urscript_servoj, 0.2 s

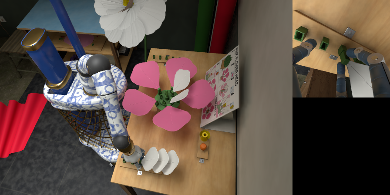R joints 39 44 -16 100 32 35 -77, 402 -376 820, 16 -1 -99, 99 0 16, 51, tips 0 -60 146, 18 10 147, -18 10 147. Torso joints 523. Base. Camera 635 -702 1933, -21 53 -82, 97 21 -11
servoj([0.6855, 0.7702, -0.2764, 1.7465, 0.5654, 0.6067, -1.3355])
rq_move(163)
set_thumb([0.000, -0.060, 0.146])
set_index([0.018, 0.010, 0.147])
set_middle([-0.018, 0.010, 0.147])
set_torso([0.523])
set_base([0.000, 0.000, 0.0000])

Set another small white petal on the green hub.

servoj([0.6854, 0.7697, -0.2759, 1.7463, 0.5658, 0.6059, -1.3351])
rq_move(165)
set_index([0.015, 0.009, 0.147])
set_middle([-0.015, 0.009, 0.147])
set_base([0.000, 0.000, 0.0001])
